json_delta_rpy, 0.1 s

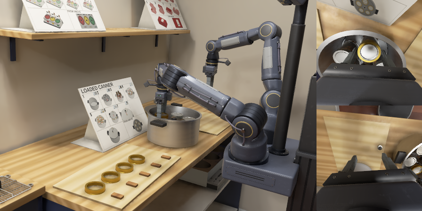R 431 -339 232, 0 0 -100, -17 99 0, 76. L 557 -28 118, 0 0 -100, 20 -98 0, 70. Base. Camera -241 1505 613, 46 -85 -25, -87 -49 7

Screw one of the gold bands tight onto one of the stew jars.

{"left": {"rotation": {"roll": 0.0, "pitch": 0.0, "yaw": -4.2}, "grip": 0.52}}
